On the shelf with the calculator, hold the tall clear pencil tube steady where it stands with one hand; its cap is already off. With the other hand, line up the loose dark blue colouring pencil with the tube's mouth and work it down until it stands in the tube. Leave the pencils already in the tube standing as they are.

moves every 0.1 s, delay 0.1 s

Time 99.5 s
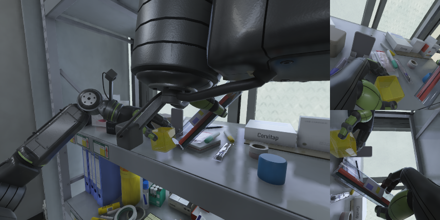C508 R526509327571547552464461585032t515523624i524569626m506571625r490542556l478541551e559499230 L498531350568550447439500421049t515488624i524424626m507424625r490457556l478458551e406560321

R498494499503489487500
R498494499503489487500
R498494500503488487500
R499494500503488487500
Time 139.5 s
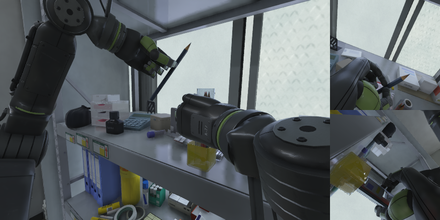C508 R522515330540490591408500540032t516523624i524569626m506570625r490543556l478542551e582506228 L506490340583555497488513402000t518465606i520447608m506456568r490459560l479460555e423531323

L490524510505506517500
Rt500511498i499493498 L490523509504506516500
L489523509504506516500
L489524509505507516500
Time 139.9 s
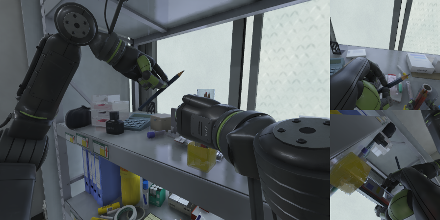C508 R522515330540490591408500540032t516523624i524569625m506570625r490543556l478542551e582506228 L500502345567574494475515404000t518465606i520447608m506456568r490459560l479460555e422535324

L489524508505507516500
L490524508504507516500
L490523509504507516500
L490523509505506516500e496504499
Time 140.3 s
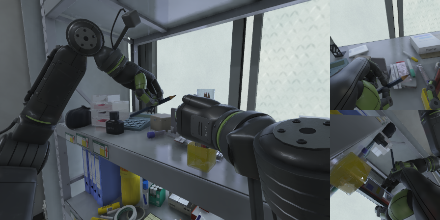C508 R522515330540490591408500540032t515523624i524569625m506570625r490543556l478542551e582506228 L494513350546589494462513409000t518465606i520447608m506456568r490459560l479460555e421537325

L490524508505506516500
L489523508504507516500
L490523508504507516500
L491523508504507515500
